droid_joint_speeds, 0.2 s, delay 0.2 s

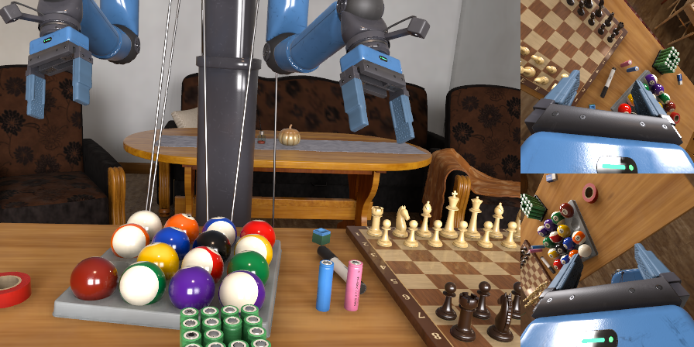R joints -14 -3 116 9 -85 -157, 487 -82 218, 42 26 -87, -7 -95 -31, 94. L joints 37 -9 120 5 -77 -164, 426 451 218, 50 28 -82, 73 -65 23, 94. Torso joints 802. Base. Camera 1166 472 316, -93 -26 -24, -28 96 5

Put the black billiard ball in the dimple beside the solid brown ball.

[0.05, 0.04, -0.07, 0.04, 0.01, -0.05, 0.00, -0.08, 0.02, -0.02, -0.06, 0.00, 0.07, 0.00, 0.000, 0.038, -0.018, -0.12]
